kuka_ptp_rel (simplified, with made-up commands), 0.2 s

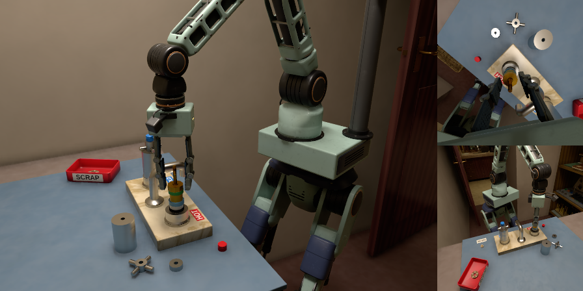R joints 0 22 -7 106 3 52 131, 489 -39 156, -1 0 -100, 66 -75 -1, 47. Torso joints 364. Base. Camera 992 601 581, -66 -65 -39, -70 71 0

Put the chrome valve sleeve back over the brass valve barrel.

PTP_REL {A1 -0.16, A2 -0.83, A3 -0.10, A4 -0.40, A5 -0.22, A6 1.18, A7 0.05}
